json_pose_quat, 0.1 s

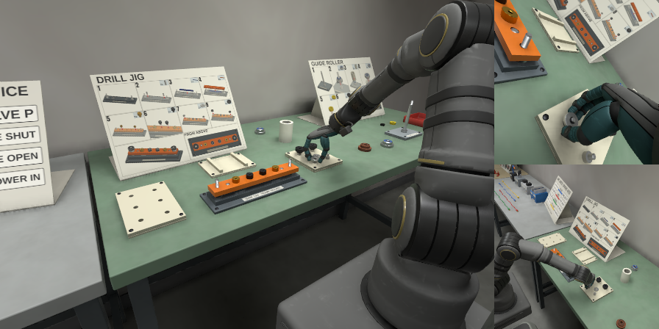R 473 -189 27, 0 1 -100, 94 34 0, 19, tips 13 24 104, 20 55 105, 5 55 105. Base. Camera -49 383 369, 76 -48 -44, -53 -85 0
{"arm": {"position": [0.473, -0.189, 0.027], "rotation": [0.004, -0.574, -0.819, -0.001], "gripper": 0.019, "thumb": [0.013, 0.024, 0.104], "index": [0.020, 0.055, 0.105], "middle": [0.005, 0.055, 0.105]}, "base": [0.000, 0.000, 0.000]}

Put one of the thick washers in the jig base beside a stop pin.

{"arm": {"position": [0.473, -0.189, 0.040], "gripper": 0.004, "thumb": [0.014, 0.030, 0.102], "index": [0.019, 0.052, 0.104], "middle": [0.005, 0.052, 0.104]}}
